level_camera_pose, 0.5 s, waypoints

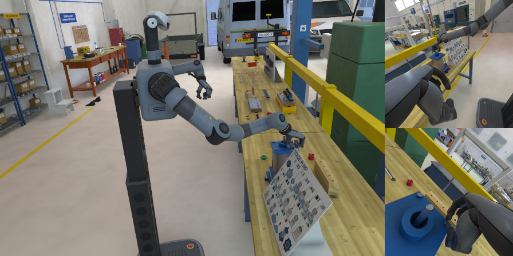R 493 707 1334, 7 100 1, 99 -7 12, 4, tips 11 31 107, 25 58 111, 6 44 66, -13 41 58. L 27 540 1786, -29 90 -32, -75 0 66, 10, tips 18 -28 108, 26 -65 109, 6 -44 74, -13 -40 67. Base. Camera 933, -3 38 92, 100 7 0
R623677583507600501599493512004t500500500i500500500m500500500r500500500 L507635697471590468425500566010t500500500i500500500m500500500r500500500 B500500500

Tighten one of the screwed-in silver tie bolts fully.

R623674584507600501599493512011t505496500i501508498m500499509r500500508 L506635697i501500500
